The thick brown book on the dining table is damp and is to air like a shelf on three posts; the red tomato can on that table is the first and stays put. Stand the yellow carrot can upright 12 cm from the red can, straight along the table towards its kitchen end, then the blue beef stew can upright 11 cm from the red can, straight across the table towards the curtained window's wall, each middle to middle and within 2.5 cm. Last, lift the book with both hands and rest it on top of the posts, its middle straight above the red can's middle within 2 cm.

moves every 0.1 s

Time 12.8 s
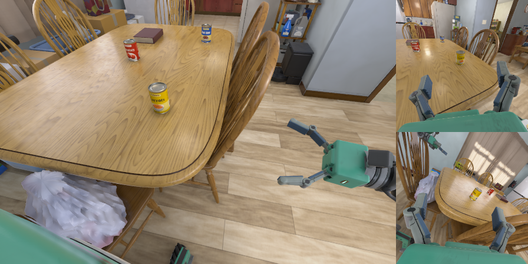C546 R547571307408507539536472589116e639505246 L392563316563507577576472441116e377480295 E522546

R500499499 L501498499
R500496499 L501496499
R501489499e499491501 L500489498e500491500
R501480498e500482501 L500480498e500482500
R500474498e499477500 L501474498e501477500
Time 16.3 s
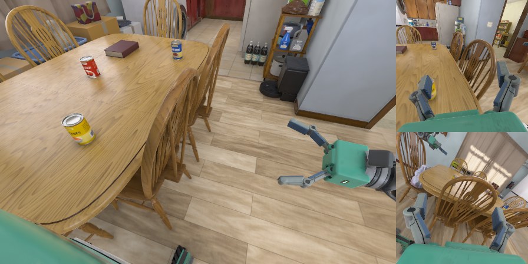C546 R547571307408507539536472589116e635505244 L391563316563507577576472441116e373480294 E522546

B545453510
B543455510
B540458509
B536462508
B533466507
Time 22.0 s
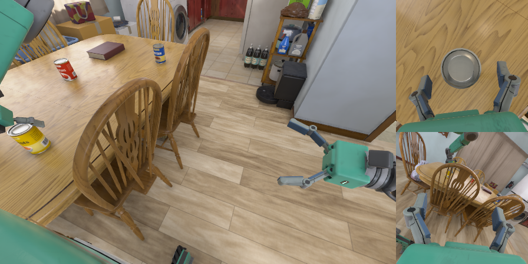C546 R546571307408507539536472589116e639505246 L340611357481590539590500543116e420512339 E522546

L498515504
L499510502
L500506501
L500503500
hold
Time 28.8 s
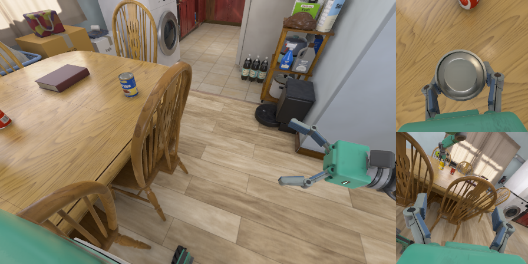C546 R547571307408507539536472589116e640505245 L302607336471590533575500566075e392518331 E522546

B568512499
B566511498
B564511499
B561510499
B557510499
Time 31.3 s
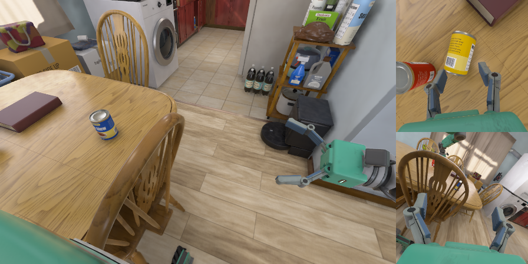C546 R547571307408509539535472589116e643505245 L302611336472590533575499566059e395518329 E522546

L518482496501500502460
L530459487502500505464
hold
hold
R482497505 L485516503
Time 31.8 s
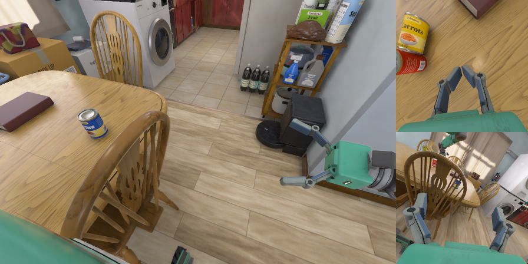C546 R546571307408506539536472589116e635505247 L301604337469589534575501566000e388518332 E522546

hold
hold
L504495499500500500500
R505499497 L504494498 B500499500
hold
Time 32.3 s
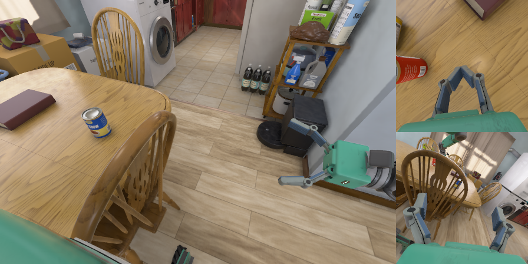C546 R547571307408507539536472589116e640505245 L302607337471590533575500566000e392518331 E522546

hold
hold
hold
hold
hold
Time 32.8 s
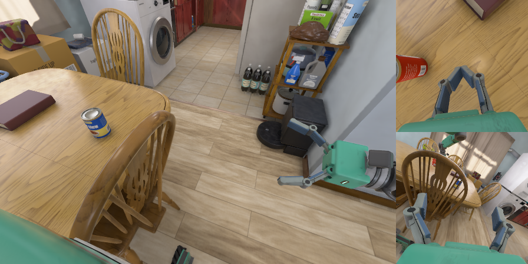C546 R546571307408507539536472589116e639505246 L302607337470590533575500566000e391518331 E522546

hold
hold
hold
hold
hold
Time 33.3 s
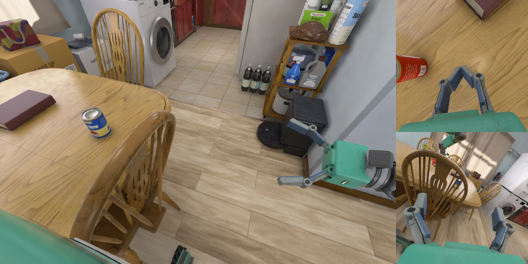C546 R546571307408507539536472589116e639505246 L302607337470590533575500566000e391518331 E522546

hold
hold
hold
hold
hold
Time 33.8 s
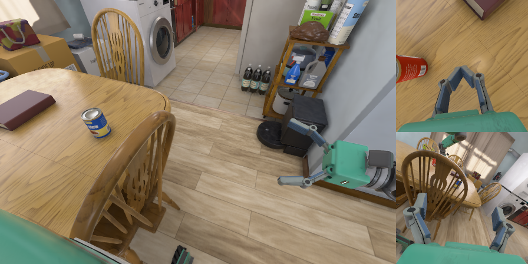C546 R546571307408507539536472589116e639505246 L302607337470590533575500566000e391518331 E522546

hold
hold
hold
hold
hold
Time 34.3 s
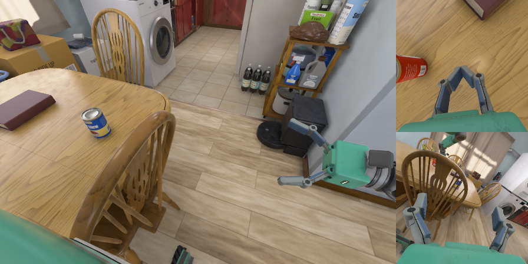C546 R547571307408507539536472589116e639505246 L302607337470590533575500566000e391518331 E522546

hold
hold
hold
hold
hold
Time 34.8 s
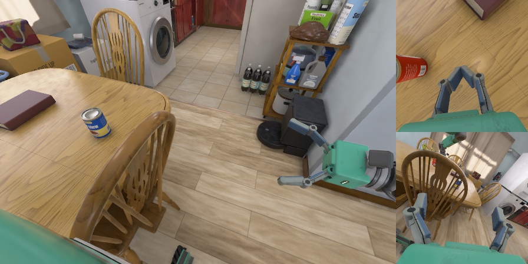C546 R547571307408507539536472589116e639505246 L302607337470590533575500566000e391518331 E522546

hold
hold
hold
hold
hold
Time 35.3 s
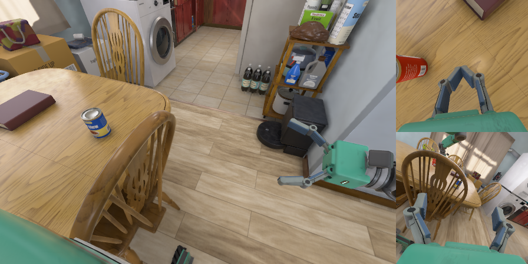C546 R547571307408507539536472589116e639505246 L302607337470590533575500566000e391518331 E522546

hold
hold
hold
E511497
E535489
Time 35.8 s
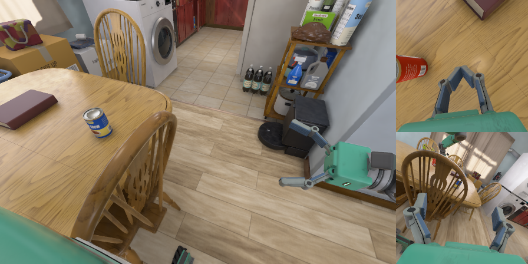C546 R548571306409507541538472588116e639505243 L304607341471590534576500565000e394518333 E523546

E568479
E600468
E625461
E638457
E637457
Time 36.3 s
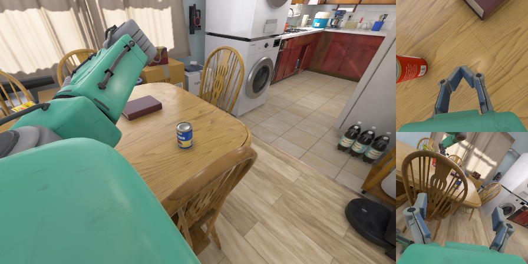C535 R582575266447507584580472553116e623509163 L397611430495590544599500512000e468522374 E556535

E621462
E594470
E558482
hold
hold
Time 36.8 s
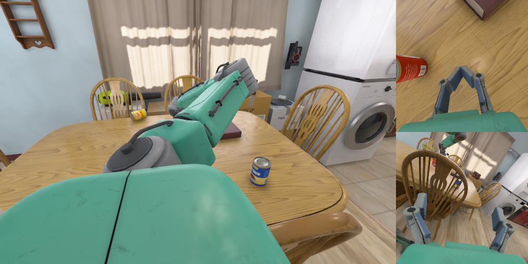C528 R590577230484507599594472517116e587512119 L485614453512590543596500472000e527525374 E580528

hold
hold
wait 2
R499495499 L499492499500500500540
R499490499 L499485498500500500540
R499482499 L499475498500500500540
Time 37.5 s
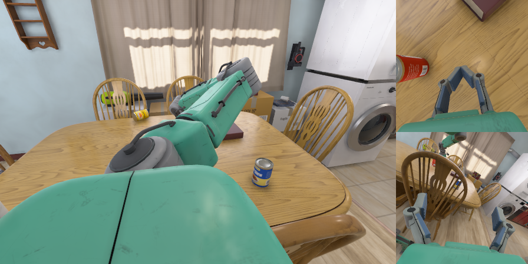C528 R590576230485507599595472516116e585510118 L486611453512590542596500471000e529523373 E580528

R499476499 L499466499501500500540e506489493
R499470498 L499457499501500500540e507486491
R499466498 L500452498500500500540e505483491
R499464499 L500450498500500500540e504483491
R499464499 L499450499500500500540e502484492
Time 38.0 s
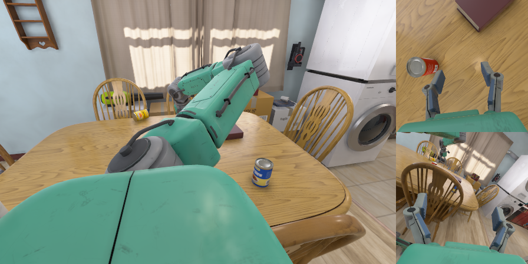C528 R590560230485507599595472516116e578500116 L486589453512589543596501471087e532514368 E580528

R499468499 L499455499500500500529e501486493
R499473499 L499462499e500489495
R499480499 L499473499e500494497
R499487499 L499482499
R499494499 L500491499
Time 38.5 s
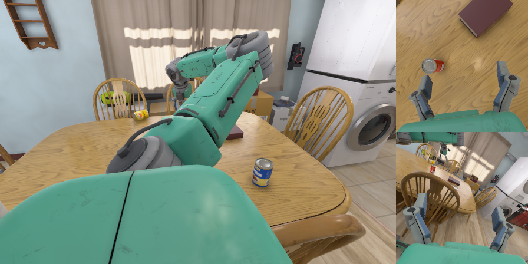C528 R590548230485507599595472516116e571492114 L486572453512589543596501471116e532508365 E580528

hold
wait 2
L499498499
hold
R499498498
R499497497
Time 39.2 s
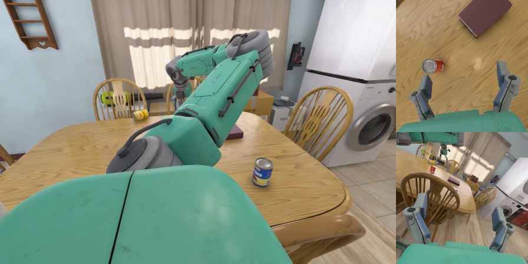C528 R590547230485507599595472516116e571492114 L486571453512589543596501471116e532508365 E580528

hold
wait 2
R499499499
L500498498500500499500
L503500496499498497500
L506502493498495494500
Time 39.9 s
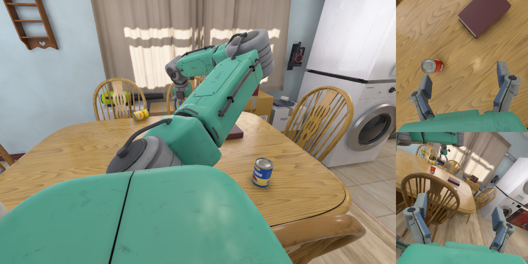C528 R590547230485507599595472516116e571491114 L487571453513589543596499472116e532508365 E580528

L511504490498493490500
L515505487497491487500
L519507484495488485500
L523508481494486482500
L528508477492484479500
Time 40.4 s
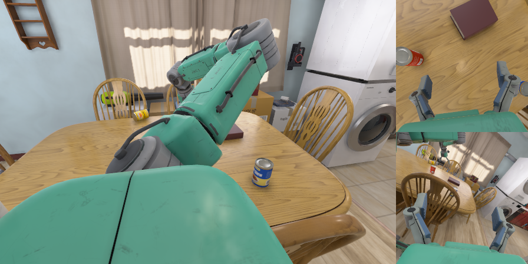C528 R590547230485507599595472516116e571492114 L496576446528587540596473492116e533503362 E580528

L533508472489483476500e501486490
L542509464485482473500e501484487
L555511450480486471500
L568510434478502473500
L573506421482524478500e484475490
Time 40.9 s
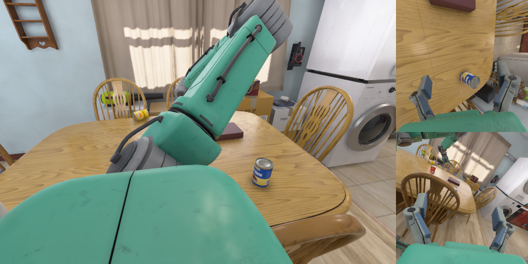C528 R590547230485507599595472516116e571491114 L523582423560576524571435527116e531491354 E580528

L568499416491540480500e480478496
L558489418500548480500e479483499
L549481422505549478500e479486501
L546477427510548475500e479489502
L550481442516540475500e482493505
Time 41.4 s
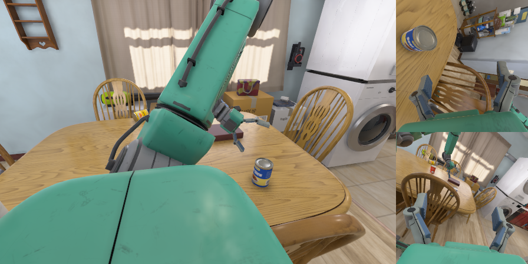C528 R590547230485507599595472516116e571491114 L555577381579549463543413477116e521481352 E580528

L559493472521525480500e488500508
L566505502523508488500e495506510
L567509521522495494500e500509510
L564506528519488498500e501508508
L560501528516484499500e501508508
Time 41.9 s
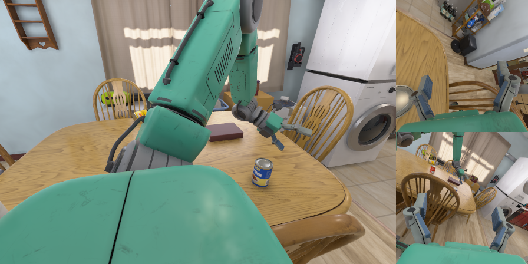C528 R589547230485507599595472516116e571491114 L590578381583548470523423440116e517483356 E580528

L557495526514483499500e502508508
L552491524511482501500e502508507
L547487522509482502500e501509507
L541484518506482503500e501509507
L534482513503483504500e502508507
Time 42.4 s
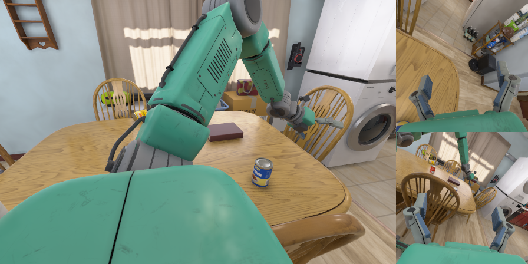C528 R589547230485507599595472516116e571491114 L618574392585552505544434439116e517487359 E580528

L528482509500484505500e502508507
L523482505497485506500e502508506
L517482500494487507500
L512481494493489508500
L508481490492491508500
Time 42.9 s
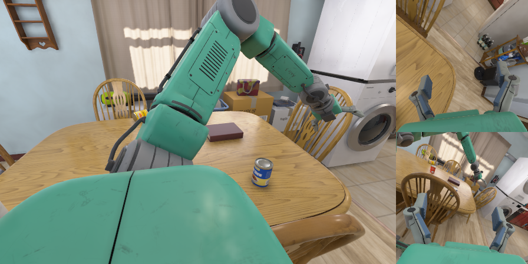C528 R589547230485507599595472516116e571491114 L630565394575563521565437457116e517490363 E580528

L505481486490493508500
L502482484489495508500
L500482481489497508500
L498482479489498507500
L496481479489500507500
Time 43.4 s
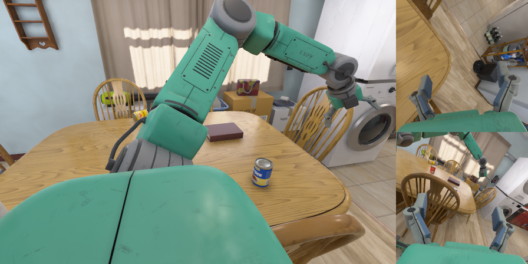C528 R589547230485507599595472516116e571491114 L631557385562577513577441476116e516492365 E580528

L495481480490501506500
L495483481491502505500
L494484483491502505500
L494486485492502504500
L495488487494502503500e502505503
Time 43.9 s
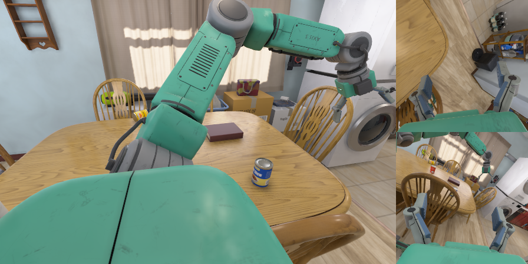C528 R589547230485507599595472516116e571491114 L629548376555584497582446484116e515493366 E580528

L495489489496502502500e503504502
L496492493497501502500e503504501
L497495495498501501500e504503500
hold
L499498498
